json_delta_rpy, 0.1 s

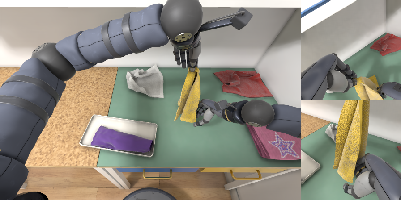R 436 -143 898, -14 45 -88, 98 18 -7, 29, tips 15 25 124, 21 69 125, 4 69 125, -13 68 122, -28 72 110. L 506 -96 1108, 2 -24 -97, -99 9 -4, 0, tips 15 -37 125, 22 -50 125, 4 -50 126, -12 -47 121, -28 -49 109. Base. Head 5 52. Camera 125 6 1401, 61 5 -79, 9 -100 0

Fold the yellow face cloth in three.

{"right": {"grip": 0.23, "thumb": {"thumb_x": 0.0, "thumb_y": 1.8, "thumb_z": 0.0}, "index": {"index_x": 0.0, "index_y": -1.9, "index_z": 0.0}, "middle": {"middle_x": 0.0, "middle_y": -2.0, "middle_z": 0.0}, "ring": {"ring_x": 0.0, "ring_y": -3.0, "ring_z": 0.1}, "little": {"little_x": 0.1, "little_y": -2.1, "little_z": 0.0}}}
